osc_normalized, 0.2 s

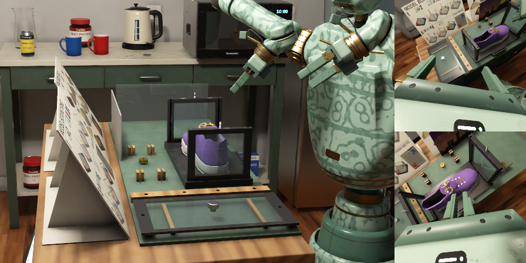R 409 -167 241, 43 -43 -79, -71 -71 -1, 14. L 421 159 333, 60 -50 -63, -79 -51 -35, 110. Base. Camera 1467 1301 647, -51 -81 -29, -85 53 3

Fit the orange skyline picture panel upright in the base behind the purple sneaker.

[0.000, -0.003, 0.021, 0.000, 0.000, 0.000, 0.75, 0.000, 0.000, 0.000, 0.000, 0.000, 0.000, -1.00, 0.000, 0.000, 0.000]
